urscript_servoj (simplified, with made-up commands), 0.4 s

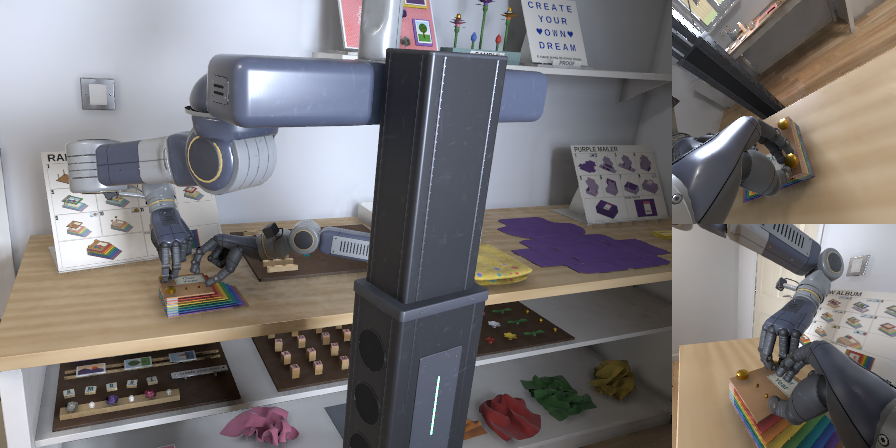R joints 45 20 -95 97 26 -24 28, 418 132 69, 7 68 -73, 81 38 44, 28, tips 17 26 124, 23 69 125, 6 69 125, -10 40 66, -22 39 60. L joints 24 77 -97 52 103 -108 -148, 474 197 63, 0 0 -100, 100 4 0, 9, tips 9 -37 123, 24 -63 126, 6 -58 124, -10 -41 57, -22 -41 51. Torso joints 581. Base. Camera -657 515 556, 79 -53 -30, -54 -84 6
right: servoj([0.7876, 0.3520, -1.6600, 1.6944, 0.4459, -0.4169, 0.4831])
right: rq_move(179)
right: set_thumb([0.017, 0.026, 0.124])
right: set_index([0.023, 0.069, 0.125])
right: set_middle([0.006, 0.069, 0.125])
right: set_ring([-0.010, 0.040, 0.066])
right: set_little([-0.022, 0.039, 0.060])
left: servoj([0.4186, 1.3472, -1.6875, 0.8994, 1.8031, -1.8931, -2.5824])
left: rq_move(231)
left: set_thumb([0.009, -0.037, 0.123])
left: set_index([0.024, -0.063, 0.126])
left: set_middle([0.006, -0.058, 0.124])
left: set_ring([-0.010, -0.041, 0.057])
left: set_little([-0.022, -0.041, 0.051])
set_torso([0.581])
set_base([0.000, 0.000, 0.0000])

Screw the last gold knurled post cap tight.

right: servoj([0.7851, 0.3520, -1.6633, 1.6821, 0.4436, -0.4139, 0.4783])
right: rq_move(137)
right: set_thumb([0.008, 0.010, 0.125])
right: set_middle([0.006, 0.070, 0.125])
right: set_little([-0.021, 0.039, 0.060])
left: servoj([0.4388, 1.3375, -1.6659, 0.8881, 1.8163, -1.8817, -2.5145])
left: rq_move(228)
left: set_thumb([0.009, -0.036, 0.122])
left: set_index([0.024, -0.066, 0.126])
left: set_middle([0.006, -0.060, 0.124])
left: set_ring([-0.010, -0.041, 0.056])
left: set_little([-0.021, -0.041, 0.051])
